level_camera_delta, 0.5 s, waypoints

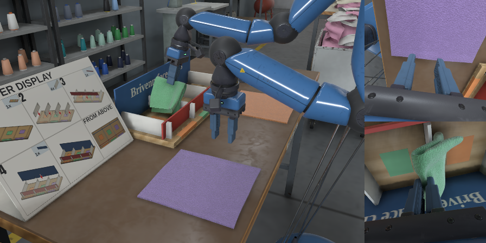R -40 389 1141, -24 97 -2, -42 -12 -90, 10. L 106 410 757, 4 100 7, -86 0 51, 36. Base. Camera 527, 0 44 90, 100 1 0

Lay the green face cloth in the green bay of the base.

R527546552481500509496 L500500500 B500500500
